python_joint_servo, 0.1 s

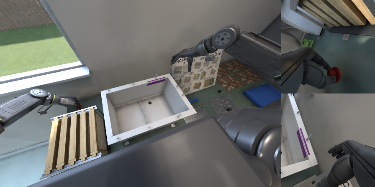R joints 124 96 -117 119 98 -61 -12, 423 -360 297, 0 0 -100, 82 57 0, 81, tips 13 -10 103, 18 89 104, 3 90 105, -11 90 102, -24 88 86. L joints 71 48 -104 58 140 -62 -129, 532 303 46, 24 -9 -97, 35 94 0, 3, tips 13 -29 104, 13 -52 105, 6 -37 54, -8 -33 49, -18 -34 44. Torso joints 715. Base. Head -19 57. Camera 119 -24 646, 51 -18 -84, -33 -94 0
right.servo_j([2.171, 1.673, -2.046, 2.081, 1.711, -1.069, -0.214])
right.gripper.move(0.081)
right.move_thumb(0.013, -0.010, 0.103)
right.move_index(0.018, 0.089, 0.104)
right.move_middle(0.003, 0.090, 0.105)
right.move_ring(-0.011, 0.090, 0.102)
right.move_little(-0.024, 0.088, 0.086)
left.servo_j([1.232, 0.842, -1.814, 1.005, 2.447, -1.075, -2.260])
left.gripper.move(0.003)
left.move_thumb(0.013, -0.029, 0.104)
left.move_index(0.013, -0.052, 0.105)
left.move_middle(0.006, -0.037, 0.054)
left.move_ring(-0.008, -0.033, 0.049)
left.move_little(-0.018, -0.034, 0.044)
torso.move(0.715)
base.move(0.000, 0.000, 0.000)
head.move(-0.338, 0.999)

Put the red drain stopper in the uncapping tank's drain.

left.servo_j([1.241, 0.854, -1.817, 1.036, 2.440, -1.065, -2.244])
left.gripper.move(0.000)
left.move_thumb(0.014, -0.042, 0.100)
left.move_index(0.015, -0.038, 0.101)
left.move_middle(0.006, -0.038, 0.053)
left.move_ring(-0.008, -0.034, 0.048)
head.move(-0.336, 0.999)
